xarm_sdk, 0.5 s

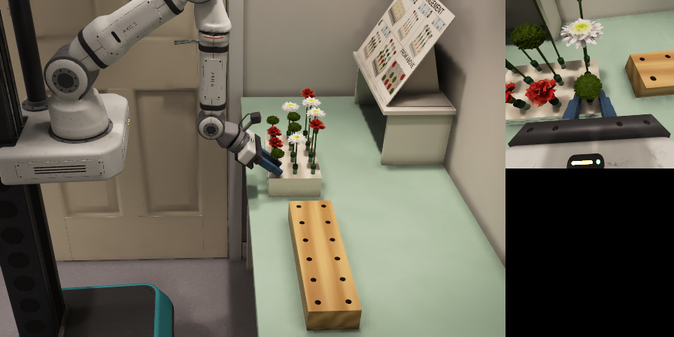R 577 -62 882, 79 -6 -61, -8 -100 0, 32. Base. Camera 346 -1439 1750, 10 84 -53, 99 -11 2
arm.set_servo_cartesian([576.5, -61.7, 882.0, 179.8, -52.1, -4.1])
arm.set_gripper_position(246)
base.move(0.0, 0.0, 0.0)

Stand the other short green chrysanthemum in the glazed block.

arm.set_servo_cartesian([547.3, -61.7, 904.1, 179.7, -51.8, -3.8])
base.move(-0.1, 0.0, 0.0)
